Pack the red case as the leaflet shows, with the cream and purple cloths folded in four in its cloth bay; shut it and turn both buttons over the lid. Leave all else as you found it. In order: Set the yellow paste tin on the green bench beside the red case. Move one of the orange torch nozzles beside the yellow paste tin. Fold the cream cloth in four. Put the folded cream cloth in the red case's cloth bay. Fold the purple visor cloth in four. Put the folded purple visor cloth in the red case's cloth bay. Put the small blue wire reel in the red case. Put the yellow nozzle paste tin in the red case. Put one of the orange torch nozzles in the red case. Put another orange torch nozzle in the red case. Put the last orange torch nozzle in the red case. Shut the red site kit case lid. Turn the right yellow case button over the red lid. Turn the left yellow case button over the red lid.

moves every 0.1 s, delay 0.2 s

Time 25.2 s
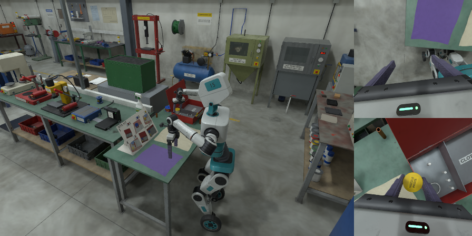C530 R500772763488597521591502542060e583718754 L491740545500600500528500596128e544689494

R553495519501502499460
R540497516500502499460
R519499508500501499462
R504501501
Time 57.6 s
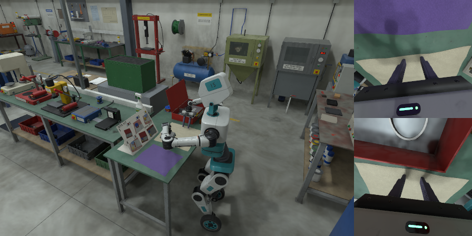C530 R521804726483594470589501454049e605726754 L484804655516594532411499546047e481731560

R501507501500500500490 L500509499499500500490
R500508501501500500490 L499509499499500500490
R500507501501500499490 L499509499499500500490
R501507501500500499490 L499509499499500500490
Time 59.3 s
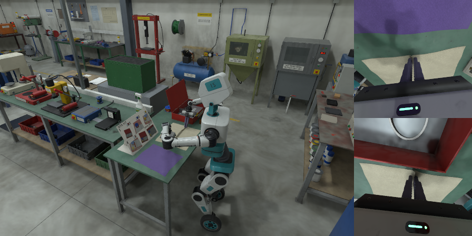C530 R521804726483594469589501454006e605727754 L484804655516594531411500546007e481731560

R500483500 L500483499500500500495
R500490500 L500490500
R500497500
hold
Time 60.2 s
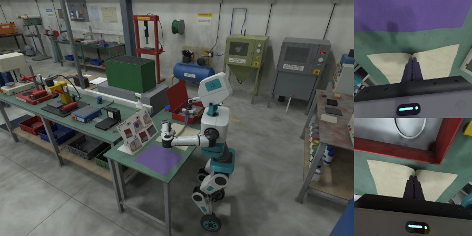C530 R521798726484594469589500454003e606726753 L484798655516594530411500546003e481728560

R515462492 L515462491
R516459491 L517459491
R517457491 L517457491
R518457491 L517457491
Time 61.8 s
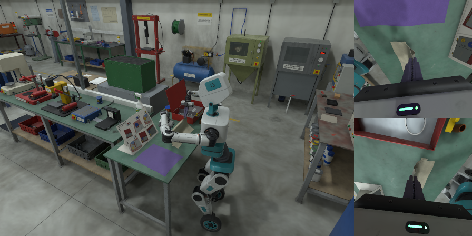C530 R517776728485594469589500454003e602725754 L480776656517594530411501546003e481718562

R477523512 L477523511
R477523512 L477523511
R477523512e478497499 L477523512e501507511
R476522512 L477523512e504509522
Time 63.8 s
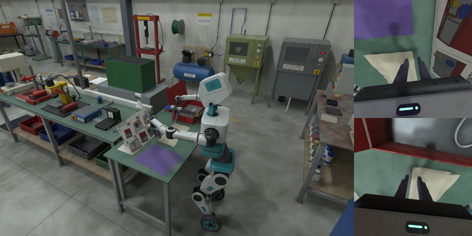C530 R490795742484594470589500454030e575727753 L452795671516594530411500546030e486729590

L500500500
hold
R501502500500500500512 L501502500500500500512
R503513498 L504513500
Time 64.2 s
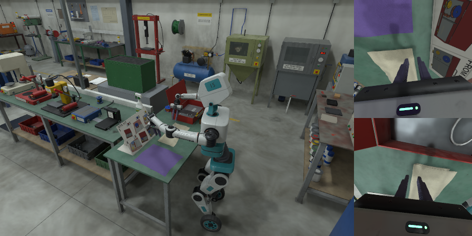C530 R490791742484594470589500454030e575726753 L452791670516594530411500546030e486727590

R505525497499501500500 L506525500
R505529497 L507528500
R504525497e503504500 L506524500
R503519498e502502500 L503519500
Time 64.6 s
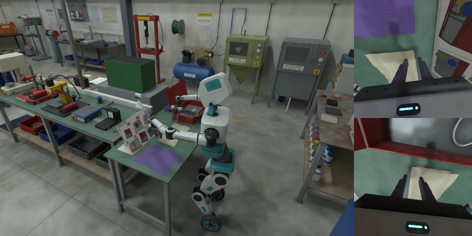C530 R491798741484594469589500453042e576728753 L454798671516594530411500546042e486729589

R501514499500500500493e499502500 L501515500501500501493
R500508500 L500509500
R500509500500500500487 L500509500499500500487
R500508500
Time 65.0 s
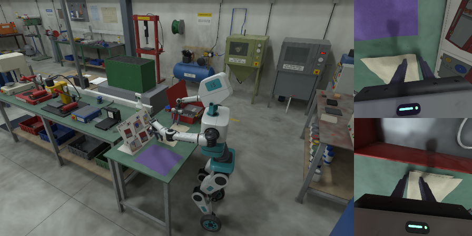C530 R492804741484594469588500453041e576729753 L455804671515594532411499546041e486733587

R500508501501500500487 L499509500499500500484
hold
R499509502501500500490 L498509500500500501490
R500508502 L498509500500500501490
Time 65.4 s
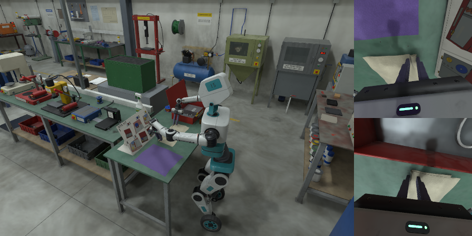C530 R492804740484594469589500453023e576729753 L456804671516594531411500546022e486734588

R501508501500500499492 L499509499499500500493
hold
R501509501500500499493 L499509499499500500493
R501509501501500499493 L499509499499500500494
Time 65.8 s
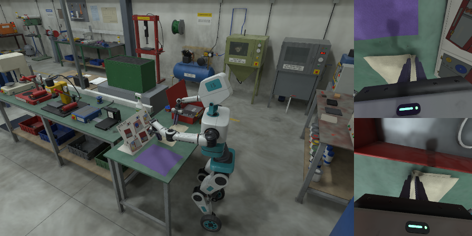C530 R492804741483594469588500453014e576729753 L456804671516594531411500546014e486734588

R501509501501500499494 L499509499499500500494
R501509501500500499494 L500508499499500500494
R502509501500500499494
hold
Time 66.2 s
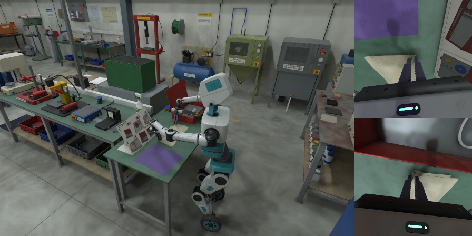C530 R491804741483594469589501453012e577729753 L455804671516594532411500546011e486734588

R502509501
hold
R502508501 L500507499
R502501501 L500500499
R502493501 L500492499
R501488500 L499485500
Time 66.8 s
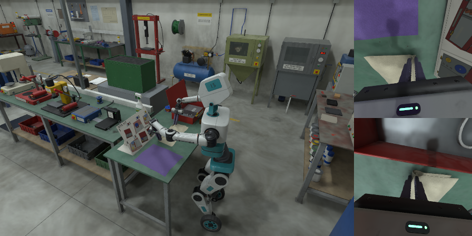C530 R491804741482593469589502453011e577729753 L455804671516594532411500546011e486734587

R500484500 L500483500
R500489501 L500489500
hold
R500500500
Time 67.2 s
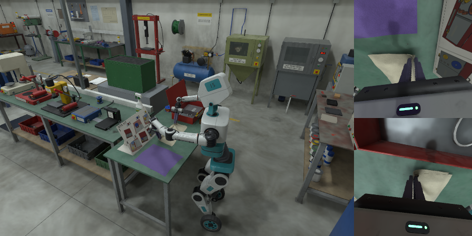C530 R492799741483594469588501453004e577728754 L455799671516594531411500546011e485731587

hold
R501498499 L502498499
R506486497 L507487496
R512473494500500499500 L512473493
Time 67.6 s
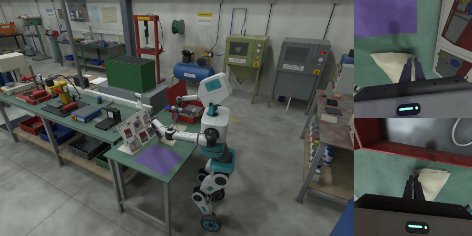C530 R492798741483594469588500453004e578728754 L455798671516594531411500546011e485730587

R517463492 L516463491500501500500
R519459490 L519459490
R520458489 L521459489
R522459488 L523460488
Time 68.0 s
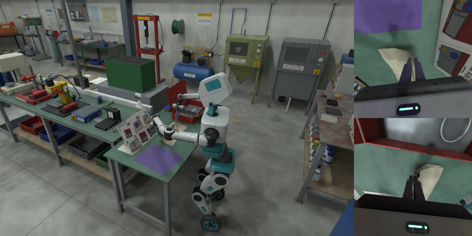C530 R496788738484594470588500453004e582725754 L460787668515594531411499546011e483725580

R525461487 L525461487
R528464486500500499500 L528464486
R531467484 L531468484
R533471483 L533472482
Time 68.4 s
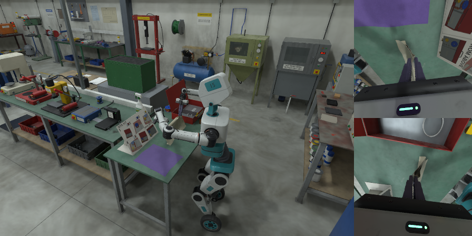C530 R506770733484594470588500453004e591722755 L470770663515594531411499546011e482715571

R534479482 L535479482e502486479
R534487482 L534487482e503487479
R534493482 L534494483
R533497483 L533498483
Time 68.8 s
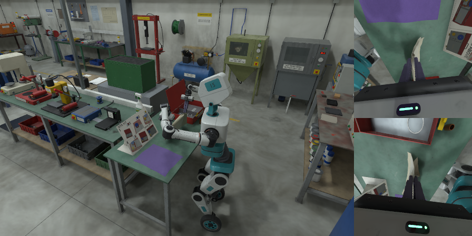C530 R520757726484594470588500453004e600722754 L484758655515594531411499546011e483708561

R530499484 L530499485
R526500486 L526500487
R516501492 L515500492
hold
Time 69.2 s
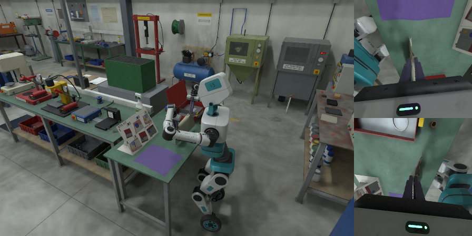C530 R534755718484594470588500453004e612724752 L498756648515594531411499546011e484706553

hold
L500501500
hold
L500500500
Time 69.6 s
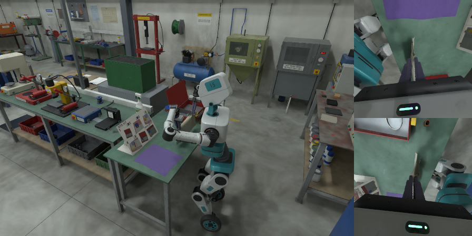C530 R538755716484594470588500453004e615725751 L502756646516594530411500547011e484705551

hold
hold
hold
hold
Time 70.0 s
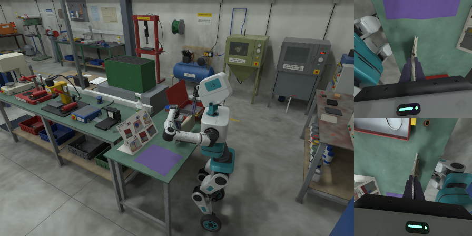C530 R538755716485594470588499453004e615725751 L502756646516594530411500547011e484705551

hold
hold
hold
hold
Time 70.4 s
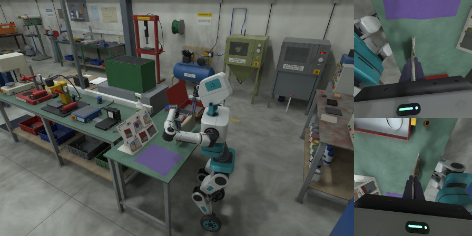C530 R538755716485594470588499453004e615725751 L502756646516594530411500547011e484705551

hold
hold
hold
hold
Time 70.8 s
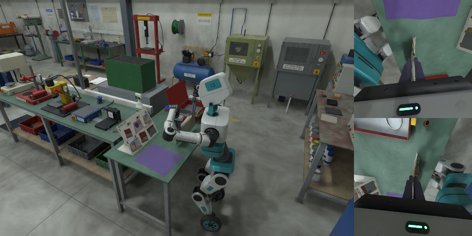C530 R538755716485594470588499453004e615725751 L502756646516594530411500547011e484705551

hold
hold
hold
hold
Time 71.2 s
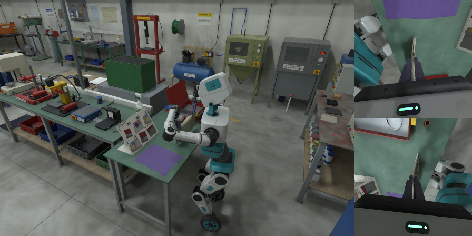C530 R538755716485594470588499453004e615725751 L502756646516594530411500547011e484705551

hold
hold
hold
hold
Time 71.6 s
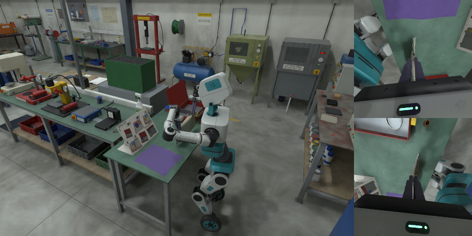C530 R538755716485594470588499453004e615725751 L502756646516594530411500547011e484705551

hold
hold
hold
hold
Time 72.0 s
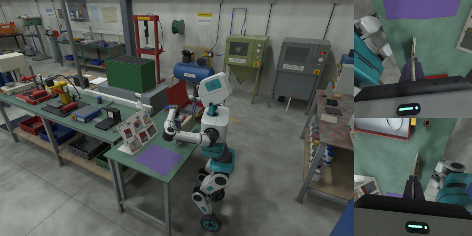C530 R538755716485594470588499453004e615725751 L502756646516594530411500547011e484705551

hold
hold
hold
hold
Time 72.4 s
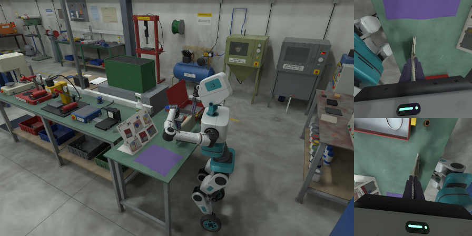C530 R538755716485594470588499453004e615725751 L502756646516594530411500547011e484705551

hold
R491507504 L491507505
R482514509 L482514510
R477518512 L477519512
R477519512500500501500 L477519512
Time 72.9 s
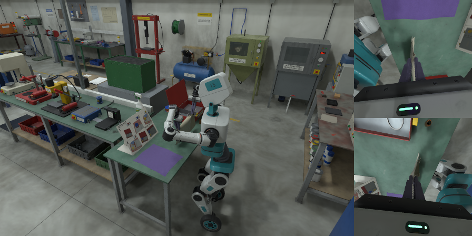C530 R536757717485594470588499453004e614724752 L500758647516594530411500547011e484706552

R478519512 L477518512500500501500
R478519512 L477518513
R477520512 L477519512
R478520512 L477520512
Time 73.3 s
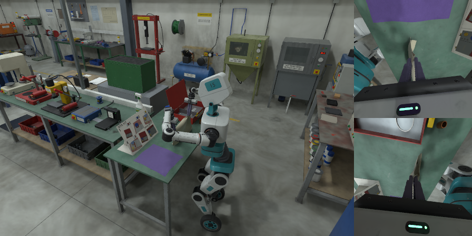C530 R526766723484594469589500454004e609724753 L489766653516594530412500547011e482711557

R478521512 L478522512
R478523511 L479523511
R479524511 L478524511
R479524511 L478524511
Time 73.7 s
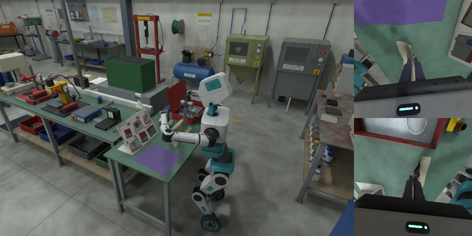C530 R515776729484594469589499454004e600724754 L479777659516594530412500547011e481718565

R479524511 L479524511
R479524511 L479524511
R479524511e481497500 L479525511e501508509
R479524511e490496500 L479525511e503511519
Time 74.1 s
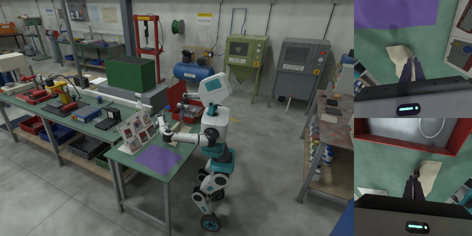C530 R507786733484594469589499454004e594725755 L470786663516594530412500547011e481723570

R479524511501500501500 L478524511
R479525511 L479524511
R480522510 L480522510
R484519508500500500526 L483519509500500501519
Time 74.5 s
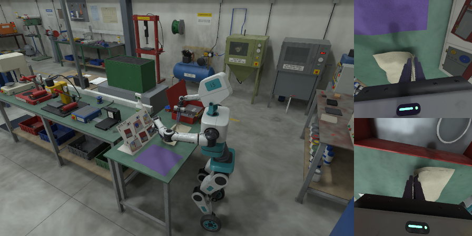C530 R498797738484594469589500454004e584726755 L461797668517594530412501547011e483728579

R490511505 L490511505
hold
L499500500
hold
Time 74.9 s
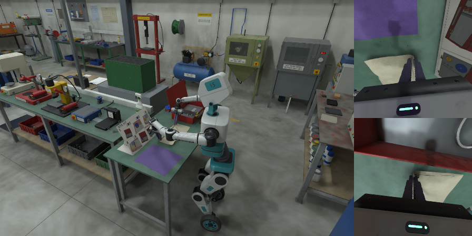C530 R492803741485594469589499454012e576728753 L456803671516594530412500547012e486733588

hold
R500498500 L500498500
R500487500 L500487500
R500476500 L500475500
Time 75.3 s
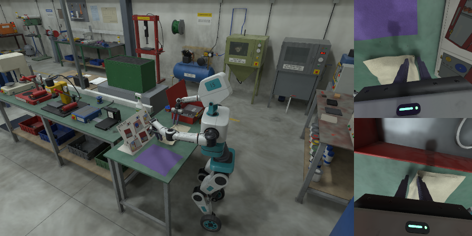C530 R492803741484594469589500454030e576728753 L456803671516594530412500547030e486733588

R500471500 L500471500
R500474500 L500474500
R500485500500500500500 L500485500
R500495500
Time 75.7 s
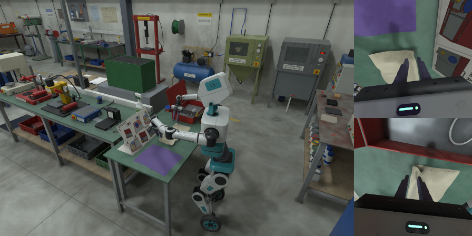C530 R492793741484594470589500454030e577726754 L455793671516594530412500547030e485728587

hold
hold
R502497494502496500540 L499497489500500500520
R504494487505491500540 L497495476500501500500
R505495482506487499540 L494498462
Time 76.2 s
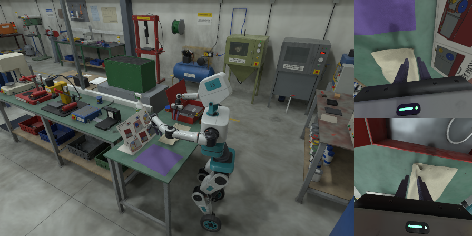C530 R492791741484594470589500454030e577725754 L455791671516594530412500547030e485726587

R505500480507485499540 L494503454
R505503479507484500540 L494506450500501499500
R506503478507483500535 L494505449500502499500
R506503480508483500500 L494504448500502499500
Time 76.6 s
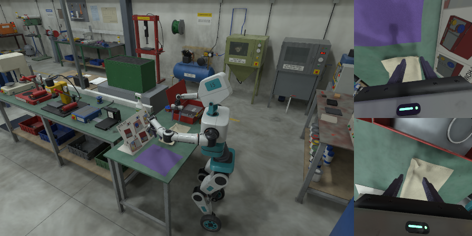C530 R494789734490596476595503470075e576724753 L453790656515594530412499547050e481726571

R505502481508484501500 L493504448
R504501482507484501500e494494498 L493503448500501500500
R503501483507484501500 L494501448500502500500
R503501484507484501500 L494500448e509498465
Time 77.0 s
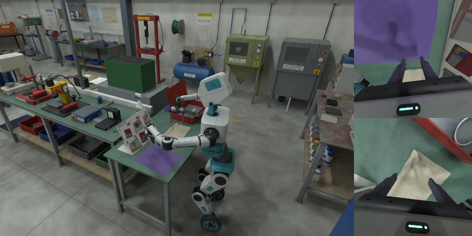C530 R496790725494599485600506496110e573723753 L450792633516594530413499549050e482728551

R503501484507484501500 L493500449499501499500e510497469
R503501484507484502500 L493500449499502499500e512498470
R502501485507484502500 L494500449e512498472
R502499485507484502500 L494499449500501500500
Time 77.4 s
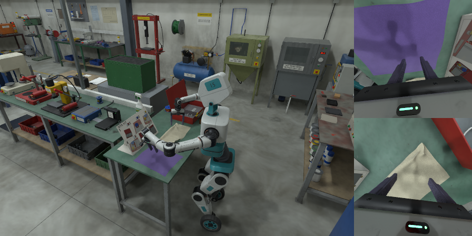C530 R497791718495600495598506521110e570721752 L447792611517594530414499551050e486727534

R502499485507484503500 L494499450500502500500
R502500485507484503500 L495502457
R501500485507484503500 L497504467499501499500
R501500484507484503500 L498503482
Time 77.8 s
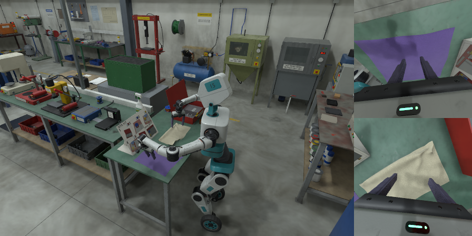C530 R498791711491599504589506545110e567721751 L444792588518594530415499553050e491727522

R502499484506483503500e494495498 L499501494
R502499484506483504500
R502499483506484504500
R502499482506484504500
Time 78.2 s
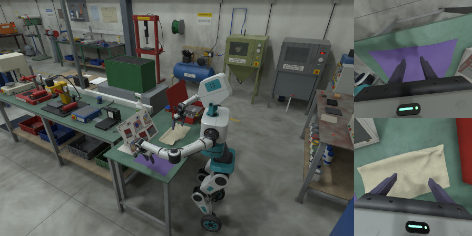C530 R499791704484598512575504566110e563720749 L443793579519594529416500554050e493728519

R501499483506484504500
R500500484505486504500
R500502487504489504500
R500502493502493502500
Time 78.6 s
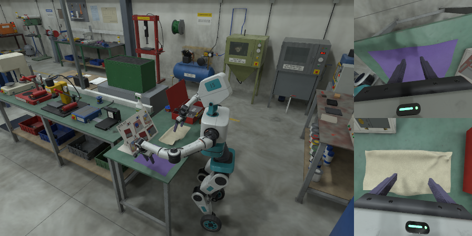C530 R500790696474595516556501583110e559719748 L443793579519594529416500554050e493727519

hold
hold
R499514501
R497527501
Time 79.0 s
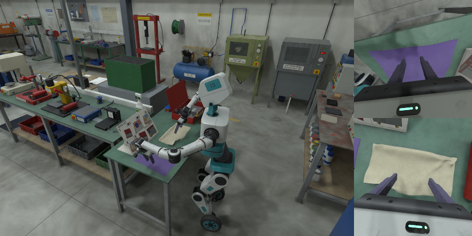C530 R500791693469594516546500589110e558719747 L443793579519594529416500554050e493727519

R498529502499500500500
R498525502
R499520501
R500514500500500500489
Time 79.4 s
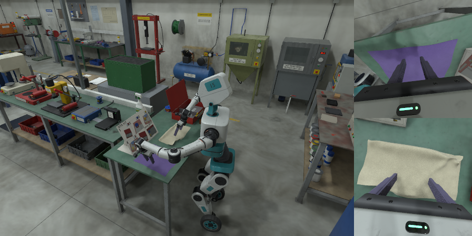C530 R499800693470594516546500589110e557724747 L443793579519594529416500554050e493727519

R500508500
R501508500499500500490
Re501499501
hold
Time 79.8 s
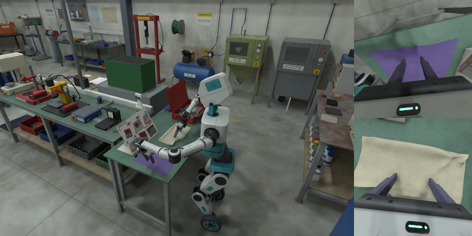C530 R498804694469594516546500589110e557726747 L443793579519594529416500554050e493727519

R501508500499500499490
R501508500499500499490
R501508500499500499490
R502508500499500499490
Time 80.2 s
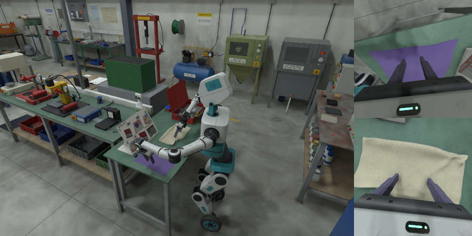C530 R498804694469594516546500589098e556725746 L443793579519594529416500554050e493727519

R502508500499500499490
R502508500499500499490
R502508500499500499490
R502508500499500499490
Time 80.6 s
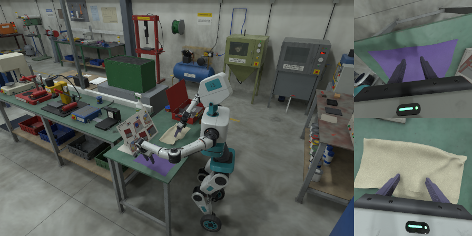C530 R498804694468594516546500589081e556725746 L443793579519594529416500554050e493727519

R502508500499500499490
R502508500499500499490
R502508500499500499490
R502508500499501499490
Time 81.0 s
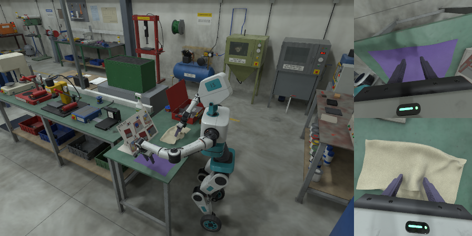C530 R498804694468593516546500589064e556725747 L443793579519594529416500554050e493727519

R502508500499501499490
R502509500499500498490
R502508500499500498490
R502508500499500499490
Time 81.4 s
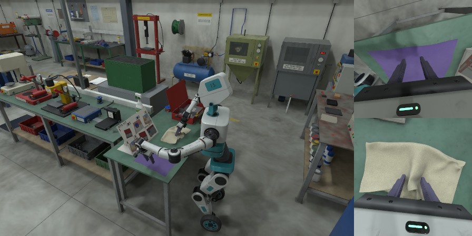C530 R498804694468593516547500588053e556725746 L443793579519594529416500554050e493727519

R502508500499500499490
R502508501500500499490
R502508501500500499490
R502508501499500499490
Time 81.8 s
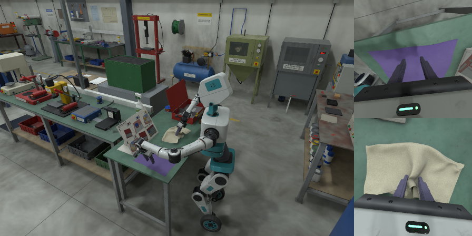C530 R498804694468594516546501589027e556725746 L443793579519594529416500554050e493727519

R502508501499500498490
R502506501500500498491
R502499501500500499491
R502491500500500499494
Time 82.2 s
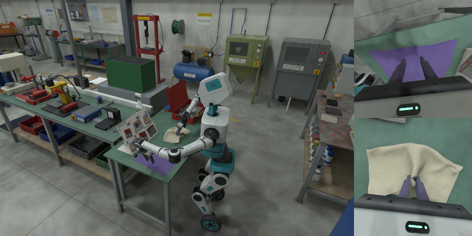C530 R498804694468594515546501589018e557725747 L443793579519594529416500554050e493727519

R501485500500500499495
R500483500500500500500
R500489500
R500497500
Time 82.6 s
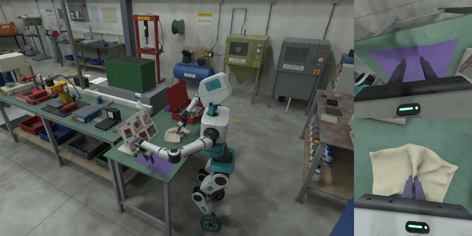C530 R499801694470594515546500589006e557724747 L443793579519594529416500554050e493727519

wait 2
R500500500
hold
R500497500
R500485500
R500471500
